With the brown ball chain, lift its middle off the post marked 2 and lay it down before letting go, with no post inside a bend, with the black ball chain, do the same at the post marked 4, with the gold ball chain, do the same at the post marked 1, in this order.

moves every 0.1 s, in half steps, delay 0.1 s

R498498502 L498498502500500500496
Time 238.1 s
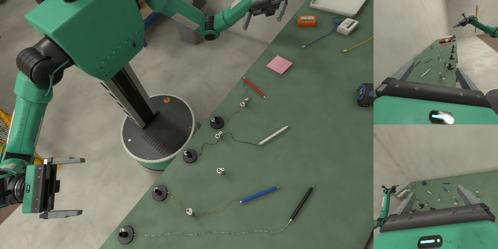C559 R411617281600507501499528404110e294669321 L537633416463507407416540537110e491688495

L498502498504498499500
L495506493508496497492
L491514485517494493500
L486520478524492489491
L485524472530488486500
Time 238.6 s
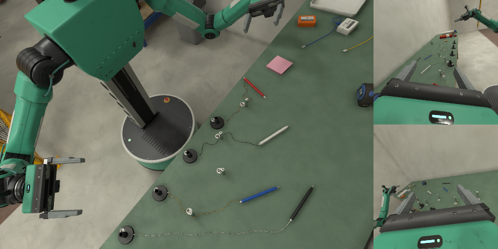C559 R411617281600507501499528404110e293669321 L536636414466516407416539538089e492688496

L482526469532488486491
L482526469534488486500
L484526468534488486492
L484526468534486486500
L482528469534486486491
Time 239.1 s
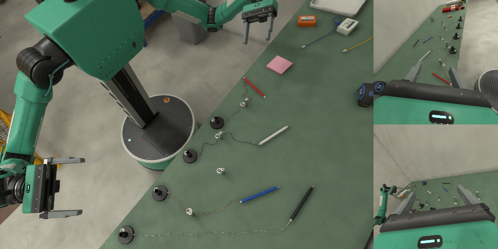C559 R411617281600507501499528404110e293669321 L532643405480547414417538540072e497682501

L482526469534486486500e528474485
L484526468534488486491
L484526468532488488500
L484528470534488486491
L482526471534488486500
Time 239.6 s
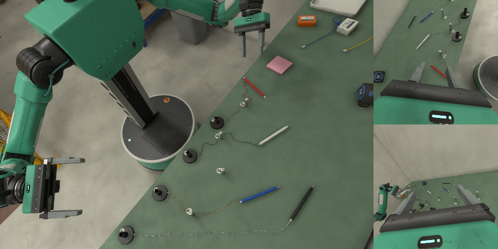C559 R411617281600507501499528404110e293669321 L528651396497573431416535542045e504675498

L482526469532488486491
L482526469532486486500
L482526469534486486492e525472438
L484524468534488488500e527464438
L484524470532490488496e524464443
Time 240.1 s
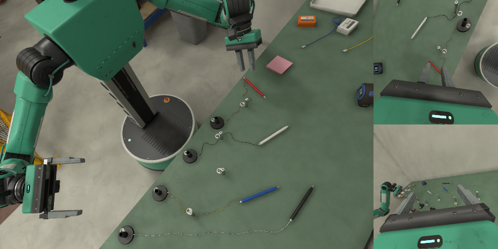C559 R411617281600507501499528404110e293669321 L523658387514590458416533543028e511668484

L485520476526490489500e520466454
L489514484519492492500e514474467
L495508493509496496500e509482482
hold
hold
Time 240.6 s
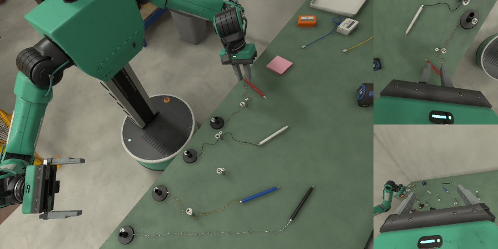C559 R410617281600507501499528404110e293669321 L521663382522594476415531543024e516660474

L501498504500500500500
L498498502
L501508496502500502500
L504522489505500507500
L509544482511502514500e501496484
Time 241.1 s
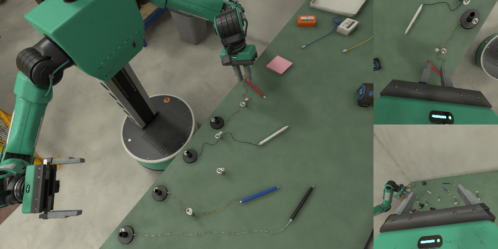C559 R410617281600507501499528404110e293669322 L521664381521595477415530543024e516660473

L512564475516502519500e505486481
L512574479518500521500e500494476
L508574488518500519500e491510475
L503570495515500517500e488518480
L500558500511500516500e491514483
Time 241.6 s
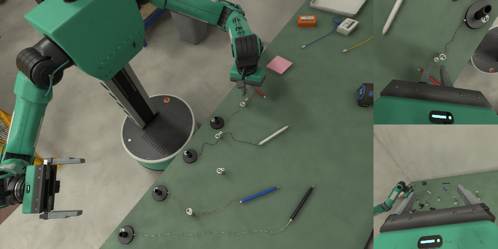C559 R411617281600507501499528404110e293669322 L524682376505600491412508547024e516659468

L500542502508500511500
L500530502
L498516502
L498506502
hold
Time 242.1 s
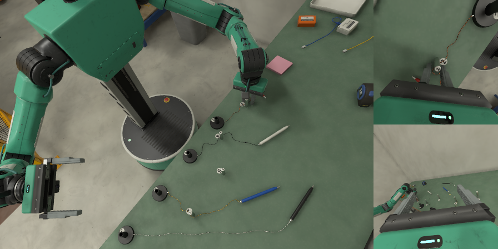C559 R410617281600507501499528404110e293669321 L524690376498600496412500547024e514662466

hold
L500502502
L500500502500500500497
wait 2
L500500502498500500497
hold
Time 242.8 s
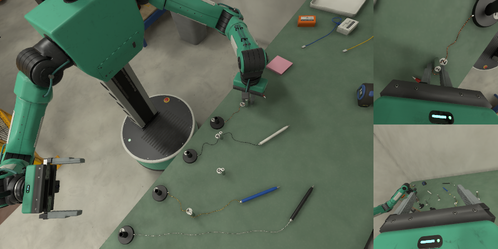C559 R410617281600507501499528404110e293669321 L524690376498600497412500547018e514662466

L500500502498500500497
hold
L500500502500500498497
hold
L500500502500500500497
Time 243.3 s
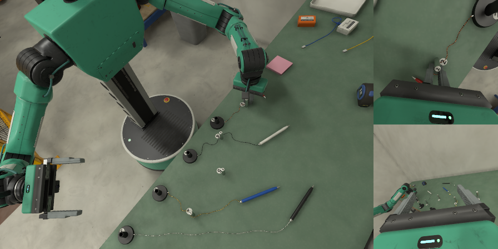C559 R410617281600507501499528404110e293669321 L524690376498600496412500547012e514662466

hold
L501500504500500500497
hold
hold
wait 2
L495486507494502503500
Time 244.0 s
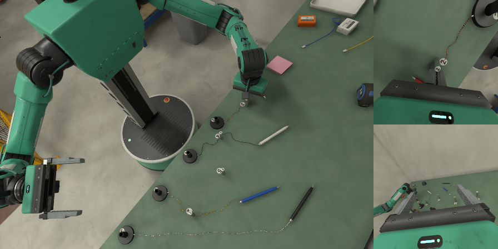C559 R410617281600507501499528404110e293669321 L524690376498600496412500547002e514662466

L490472512491504504500
L481460516487506506500e511486526
L476456513487506508500e516476530
L476452500485506509500e513480516
L477452488484506511500e506490499
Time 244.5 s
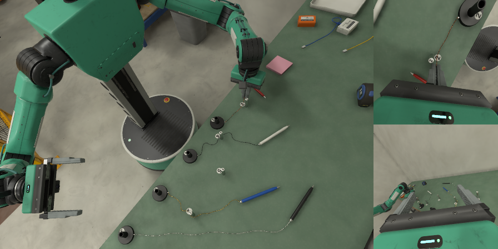C559 R410617281600507502499528404110e293669322 L521683378493599489413500550002e516660471

L478454480484508511500
L476460480484508511500
L470478491485506509500
L466494502489504506500
L477500506492502503500
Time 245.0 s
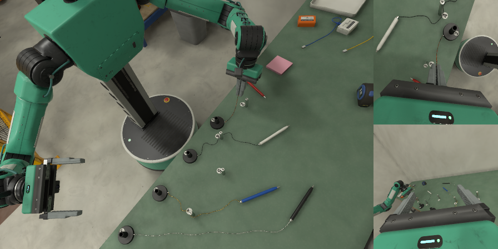C559 R410617281600507501499528404110e293669321 L514673374484596476417500555002e516659471

hold
hold
hold
hold
hold
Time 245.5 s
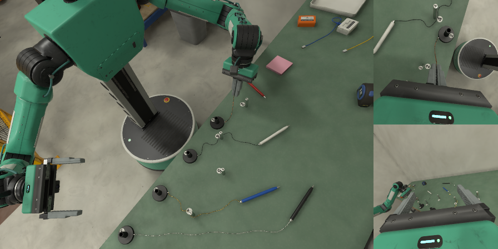C559 R410617281600507501499528404110e293669321 L511673374482595473417500556002e515661473

L499498504
hold
L501498504
L501498504
hold
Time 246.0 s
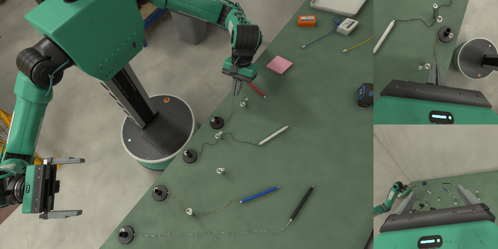C559 R410617281600507501499528404110e293669321 L511673374482595473417500556002e515661473

hold
hold
L496512499
L493528495
L489542494
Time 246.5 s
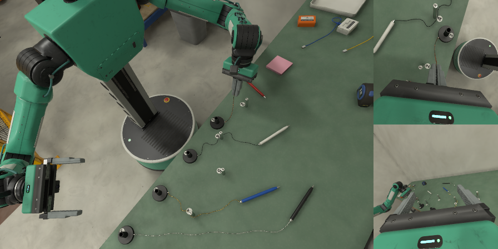C559 R410617281600507501499528404110e293669321 L511674374482595473417500556002e515661473

L485548497
L480542504
L480534512
L484526515
L490520510500500500522
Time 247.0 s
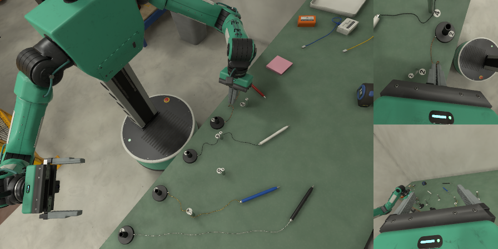C559 R410617281600507501499528404110e293669321 L507685374482595473417500556002e512667475

L495512505
L498504502
hold
hold
hold
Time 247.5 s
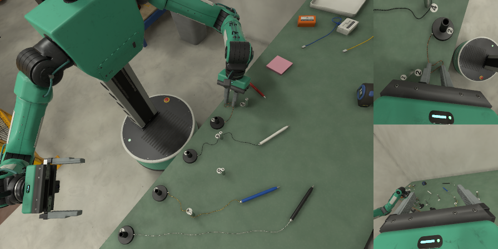C559 R410617281600507501499528404110e293669321 L506688375482595473417500556024e511668477

R513506514497500505496 L500482502
R529516525494498511488 L500462502
R548528542492496522500 L501438504
R565536555489494528491 L501422506
R574540562487494531500 L511416518
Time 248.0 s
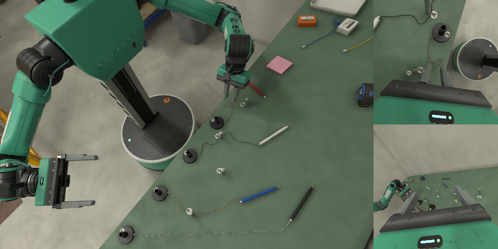C559 R418622287598518503498524403089e292664318 L506679375482595473417500556024e513666475

R575542563487494531490 L524422532e529450515
R563540555489494528500e527402436 L535446544e525454536
R554534549491496526500e558472451 L540468552e519462549
R551530544492496524491e589540463 L540482554e517462558
R560534550491494526500e619564464 L548480562e514460567
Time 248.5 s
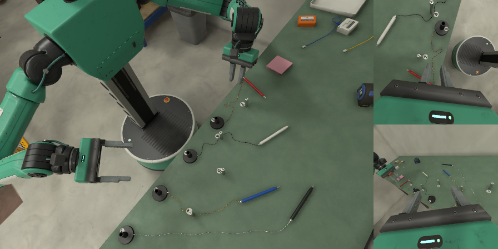C559 R435633301590543504498514401070e297642303 L513665384482595473417500556024e518656480

R572540558487494529491 L558478573e507468570
R577544565486494533500 L564478580e501476571
R579544567486494533492 L566478583e498476567
R577544565488494533500 L564478582e497476560
R575544563488494533491 L562476580e494474558
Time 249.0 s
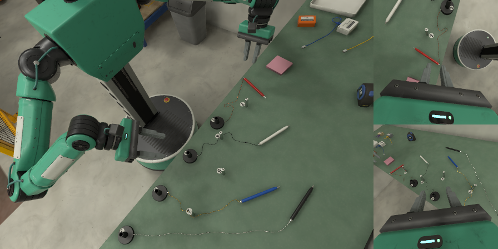C559 R455644315575566502501502400053e332655294 L529659403482595473417500556024e520647499

R574544562488494533500 L559478577
R574544562488494533491 L556478573
R572544562488494533500 L545482557
R572544560487494531492 L532488541
R570542558487494531500 L514494522
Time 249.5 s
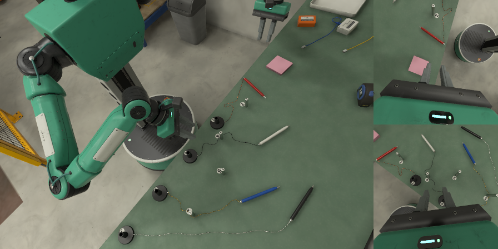C559 R475656331552585497507493401027e370655296 L544654421482594473417500556024e518641513

R565540553487494529497 L503496508
R551530544490496522500
R536522530493498516500 L496496499
R517510515498498509500
hold
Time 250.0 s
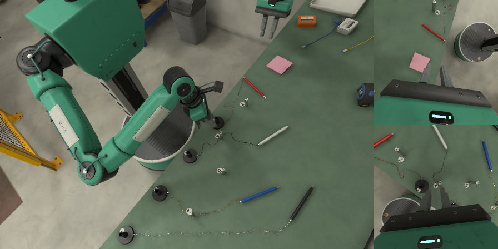C559 R489665342533594491513486402024e396651305 L545654423482595473417500556024e518640514

hold
hold
R498498500
hold
R496498501 L496498499
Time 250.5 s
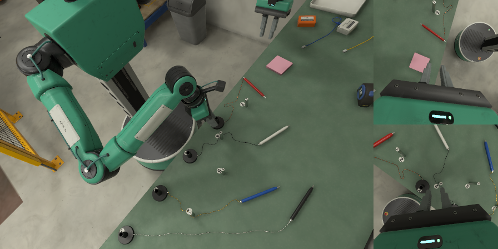C559 R489665343533594492514486402024e397650305 L545654423482595473417500556024e518640514

L495498497
hold
hold
hold
R510506500501502504500
R524518498504504511500
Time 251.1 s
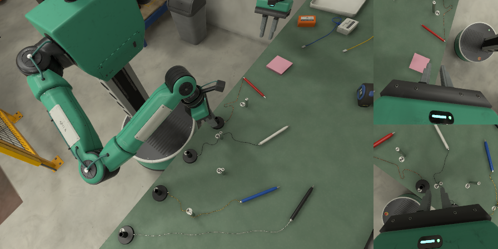C559 R489665343533594492514486402024e397650305 L545654423482595473417500556024e518640514

R540536497508506519500
R544550496508506523500
R532562498509506525500
R514568499508508523500e531518535
R504562499508506519500
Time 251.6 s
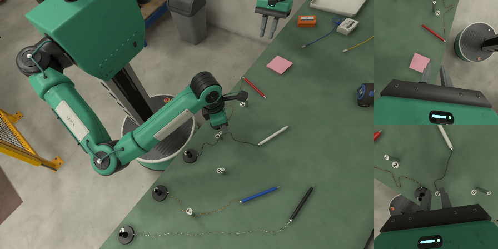C559 R499676342516599496511495401024e407650312 L545654423482595473417500556024e518640514

R500550498507504515500
R498536500
R498524500500502502500
R498510500
hold
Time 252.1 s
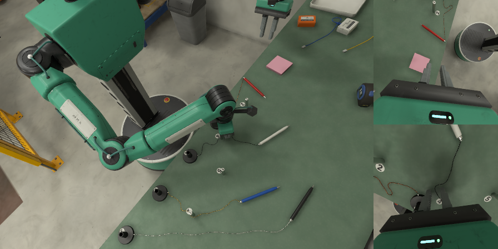C559 R499689342504600501507500400024e410654317 L545654423482595473417500556024e518640514

hold
R498498500500500500497
hold
R498498500500500500497
hold
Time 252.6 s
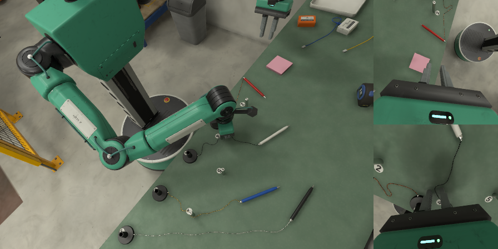C559 R500689342504600500507500400021e410654317 L545654423482595473417500556024e518640514

R498498500500500498497
hold
R496498499500500500497
hold
R498498498500500500497
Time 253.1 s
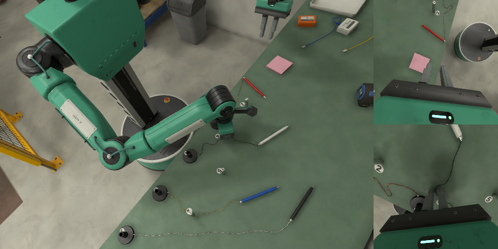C559 R500689342504600500507500400012e410654317 L545654423482595473417500556024e518640514

hold
R498498500500500500497
hold
hold
hold
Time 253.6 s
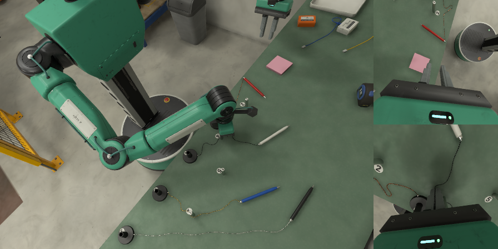C559 R500689342504600500507500400002e410654317 L545654423482595473417500556024e518640514

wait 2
R496486499501500496500
R496472499501500492500
R496462499500500490500
R496460499500500488500
R495460497502500487500
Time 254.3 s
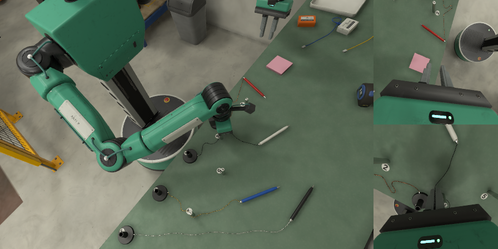C559 R499684342510600500507500400002e408653315 L545654423482595473417500556024e518640514

R495460497502500489500
R491462496502500489500
R489462494500500490500
R484468489500500490500
R479474486502500489500
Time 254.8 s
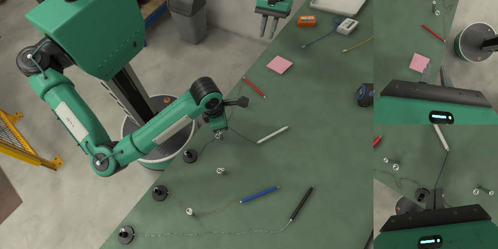C559 R498674341520598501507500400002e405651311 L545654423482595473417500556024e518640514

R478484480502500489500
R483490475500500490500e473512487
R491494471500500490500
R496496468501500492500
R504496467500500490500
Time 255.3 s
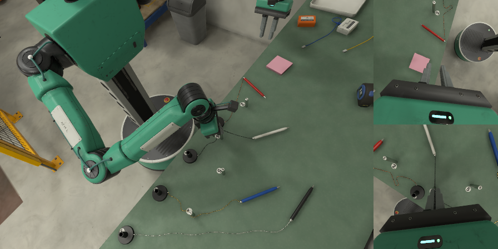C559 R494671334529596502507500400002e397653307 L545654423482595473417500556024e518640514

R508500468500500490500
R504500479
hold
R498496498500500498500
hold
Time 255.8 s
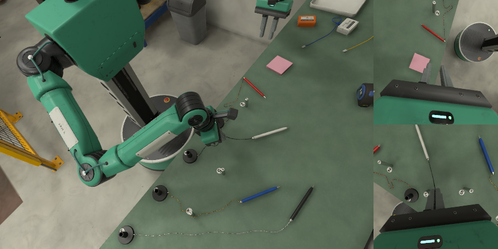C559 R496671329533594502507500400002e394653305 L545654423482595473417500556024e518640514

R498498500
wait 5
R498500498
R506506489
R516512475
R529520460
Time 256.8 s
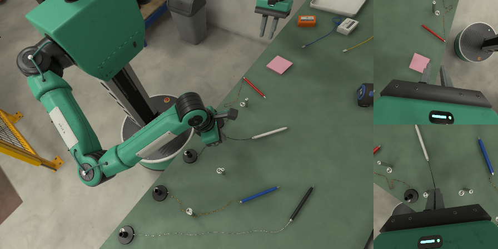C559 R497671328534594502507500400002e394653305 L545654423482595473417500556024e518640514

R539528448
R542534443
R541536446
R528538462
R513540481
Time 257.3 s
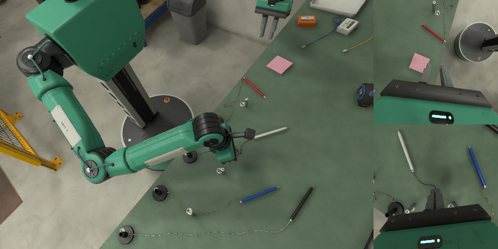C559 R507679315534594502507500400002e399652307 L545654423482595473417500556024e518640514

R501536494
R498524498500500498522
R496512501
hold
hold
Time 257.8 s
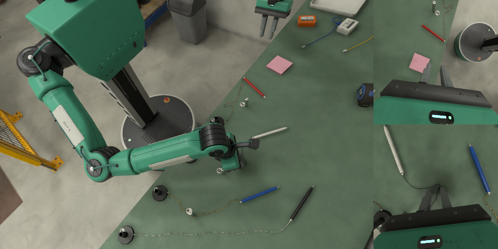C559 R509687313534594502507500400024e399654308 L545654423482595473417500556024e518640514

hold
hold
R498478498
R498456498498500500500
R496428499494500501500e518470497
R491414496492498503500e519462494
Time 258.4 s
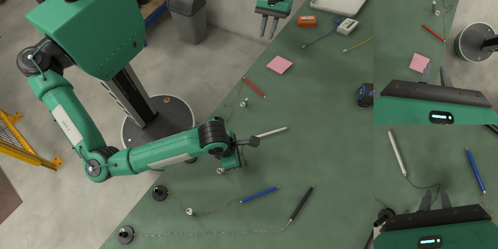C559 R509682313534594501507499400024e399652308 L545654423482595473417500556024e518640514

R471416477489498504500
R447434455487498505500
R425462435487500505500
R413484427489498504500
R411496423489498504500
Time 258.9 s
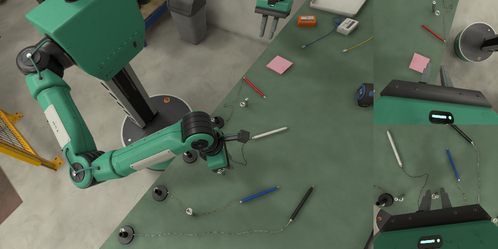C559 R497666303531595491509488401024e394644301 L545654423482595473417500556024e518640514

R411496425489498504500
R411494425489500504500
R413494425489500504500e424498475
R413494427491498504500
R420496431491498504500
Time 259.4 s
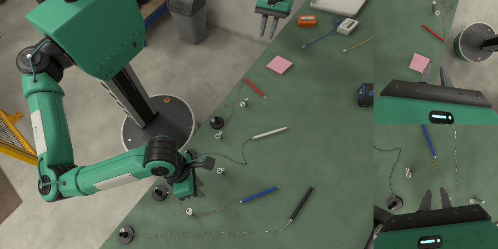C559 R474665283528594482510478403024e373643292 L545654423482595473417500556024e518640514

R437496445492500503500
R455498464494500503500
R476498482
hold
hold
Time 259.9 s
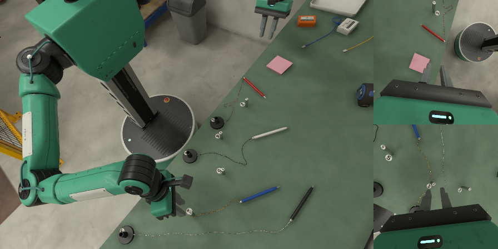C559 R462664272526594477512474404024e359641288 L545654422482595473417500556024e518640514

hold
R510508500503500504500
R524522498508500509500
R540540495515498514500
R544554494520498519500
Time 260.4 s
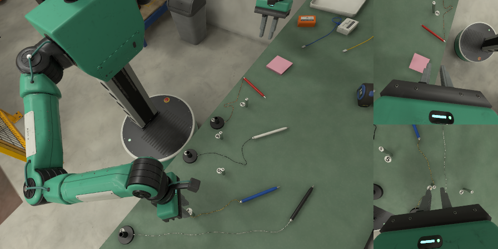C559 R466668272522596481513478403024e363641289 L545654422482595473417500556024e518640514

R532566496522498520500
R516568499520500519500
R504562499517500513500
R500550500512500510500
R498538500507500507500
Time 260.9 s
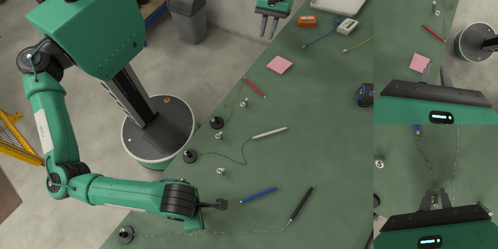C559 R472684271507600499516498401024e378643293 L545654422482595473417500556024e518640514

R498524500
R498512500
hold
R498500500500500500497
hold
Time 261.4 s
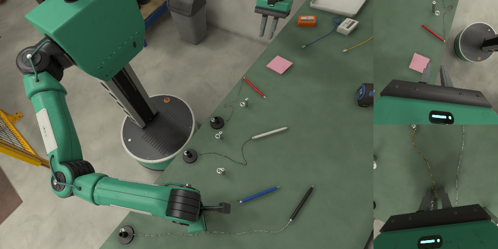C559 R472689271504600501516500401024e381645295 L545654423482595473417500556024e518640514

hold
R498500502500500498497
hold
R498500500500498500497
R498500500
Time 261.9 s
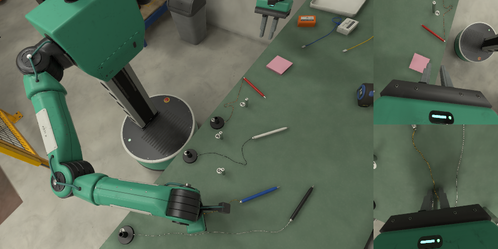C559 R472689271505600501516500401015e380645295 L545654422482595473417500556024e518640514

R498500500500500500497
hold
R498500500500500500497
hold
R498500500500500498497
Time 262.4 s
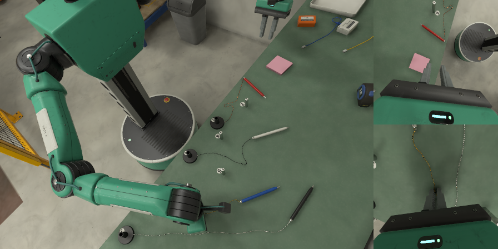C559 R472689271504600501516500401008e381645295 L545654423482595473417500556024e518640514

hold
hold
hold
hold
R496484501501500496496
R496466501502500489500
